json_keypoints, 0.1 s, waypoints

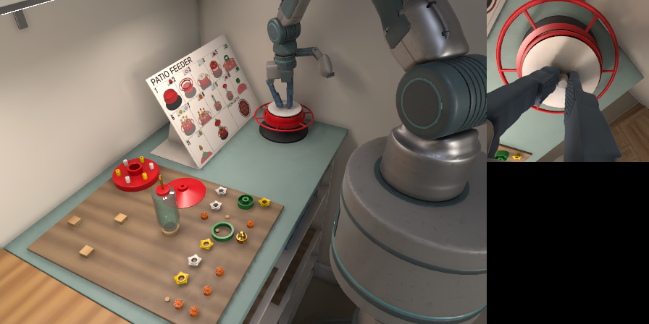R 467 -374 101, -9 -4 -100, -90 -43 10, 14. Base. Camera 64 645 694, 39 -69 -61, -88 -48 -1
{"arm": {"points": [478.0, -369.7, 220.5, 482.6, -366.5, 99.4, 452.1, -381.2, 102.6]}, "base": [0.0, 0.0, 0.000]}

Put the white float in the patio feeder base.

{"arm": {"points": [481.0, -368.5, 213.2, 479.8, -367.7, 92.3, 454.7, -380.3, 95.8]}, "base": [0.1, 0.0, 0.000]}
